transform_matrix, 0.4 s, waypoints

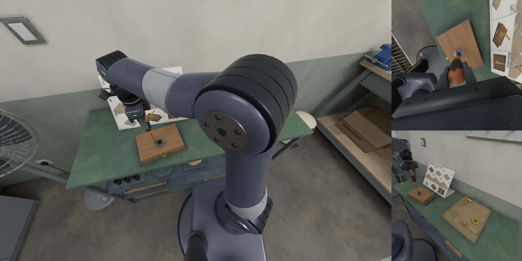R 321 378 1034, 0 0 -100, 95 31 0, 31. Camera 12 158 1442, 57 3 -82, 6 -100 0
matrix: -0.306 0.952 0.004 0.321 0.952 0.306 -0.004 0.378 -0.005 0.002 -1.000 1.034; gripper: 0.031

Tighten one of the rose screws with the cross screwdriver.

matrix: 0.408 0.913 0.003 0.322 0.913 -0.408 0.004 0.379 0.005 0.001 -1.000 1.035; gripper: 0.022
